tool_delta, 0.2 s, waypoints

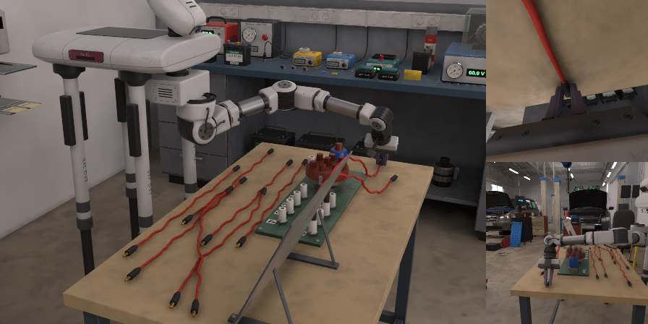R 509 730 1948, 19 86 47, -93 -1 38, 15. Base. Camera 1566, 0 35 94, 100 0 0

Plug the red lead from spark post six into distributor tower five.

R491506459499518493486 B500500500
